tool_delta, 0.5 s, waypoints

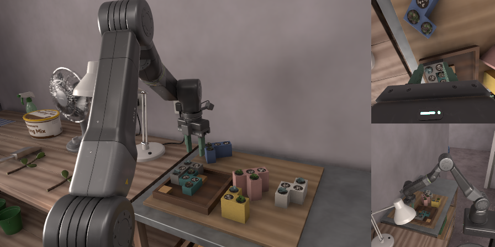R -8 466 942, 0 100 -1, 74 0 -67, 49. Camera 567, -3 36 93, 100 9 0

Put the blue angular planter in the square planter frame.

R616492500500501571499
